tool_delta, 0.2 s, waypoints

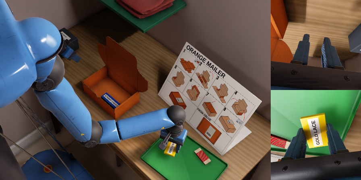R 148 1310 752, 1 100 -1, -92 1 39, 43. L -289 1250 1205, 36 87 35, -69 0 72, 28. Base. Camera 1381, 0 78 63, 100 0 0

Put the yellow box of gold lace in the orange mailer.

R476555485499500479490 L500500500 B500500500
